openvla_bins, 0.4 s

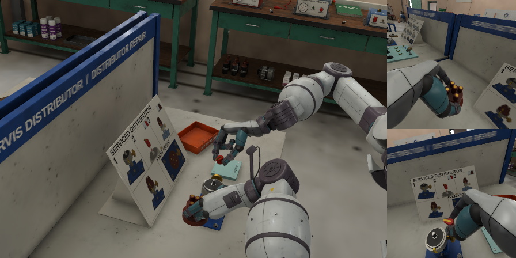R 94 97 1421, -47 88 -6, -78 -39 50, 6, tips 22 39 153, 24 75 154, 9 56 79. L 10 222 1163, -51 34 79, 73 -32 61, 33, tips 23 -20 153, 24 -90 155, 9 -56 79. Camera 1005, 8 -85 -53

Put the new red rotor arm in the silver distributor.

118 143 94 122 177 159 0 128 128 128 128 128 128 128 128 128 128 128 128 128 128 128 39 129 128 127 128 128 128 128 128 128
